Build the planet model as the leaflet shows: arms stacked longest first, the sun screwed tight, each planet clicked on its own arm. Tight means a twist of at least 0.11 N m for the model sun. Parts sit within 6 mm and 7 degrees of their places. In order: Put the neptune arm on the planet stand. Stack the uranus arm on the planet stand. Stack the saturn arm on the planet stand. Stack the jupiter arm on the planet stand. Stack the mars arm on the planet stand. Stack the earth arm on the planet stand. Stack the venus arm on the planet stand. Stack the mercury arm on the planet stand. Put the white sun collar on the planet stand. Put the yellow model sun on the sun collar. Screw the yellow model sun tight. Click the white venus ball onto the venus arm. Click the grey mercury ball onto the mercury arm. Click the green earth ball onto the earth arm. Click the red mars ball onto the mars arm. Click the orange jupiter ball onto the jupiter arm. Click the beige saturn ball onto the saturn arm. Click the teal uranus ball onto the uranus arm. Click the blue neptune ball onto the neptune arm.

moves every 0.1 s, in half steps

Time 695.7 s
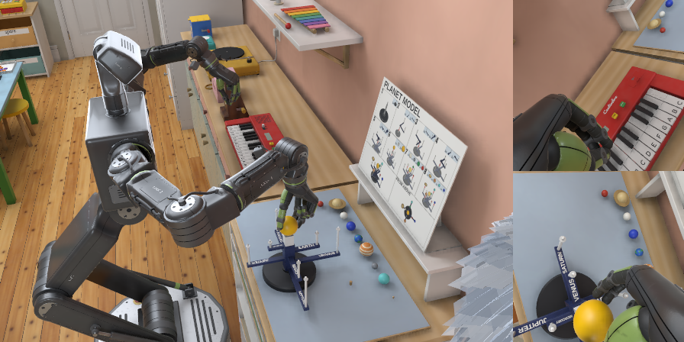C532 R507707509471589466557545569060t515510624i524584625m506585625r490541566l479539560e453662460 L463694674500600500402500520000t515457624i524449625m505449625r490459561l478460555e374667710

R489500502498380500500
R490500500500382498500
R488498497500382500500
R489498496500380500500e507496506
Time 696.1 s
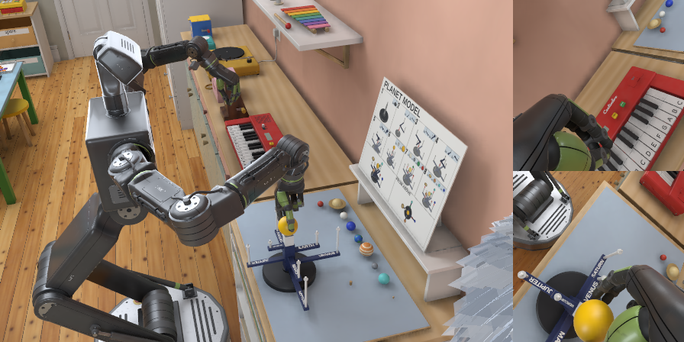C532 R506707509513589457474545586060t515510624i524584625m506585625r490540566l479539560e455663462 L463694674500600500402500520000t515457624i524449625m505449625r490459561l478460555e374667710

R491498494500380500500e503496503
R493498492500382500500e500498500
R494500490500380500500
R496498491500380500500
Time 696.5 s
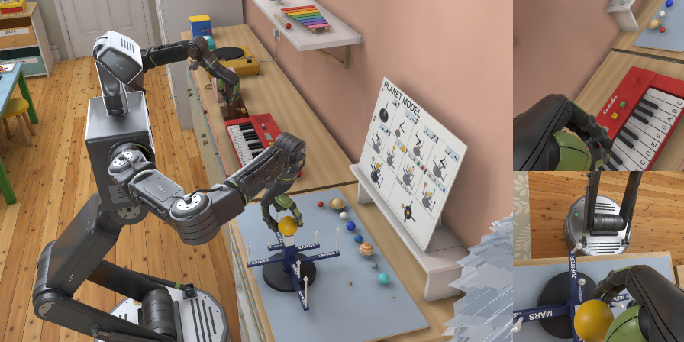C532 R506707509542589484418545534060t515510624i524584625m506585625r490540566l479539560e455663462 L463694674500600500402500520000t515457624i524449625m505449625r490459561l478460555e374667710

R498498489500380500500
R500498490500384500500e491498494
R502500492500402500500
R501498494500424500500
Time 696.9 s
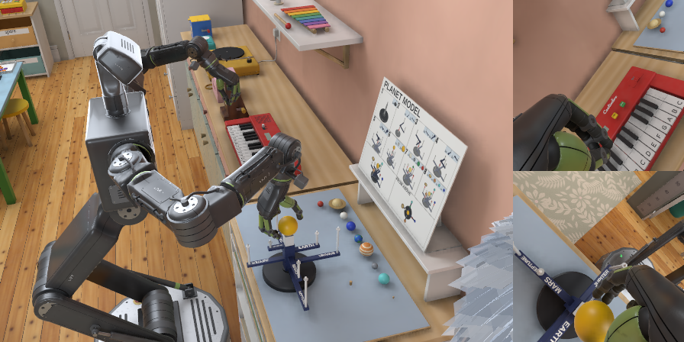C532 R506707508541589521420546463060t515510624i524584625m506585625r490540566l479539560e454663461 L463694674500600500402500520000t515457624i524449625m505449625r490459561l478460555e374667710

R501498496498456500500
hold
R500500502500498500500
hold
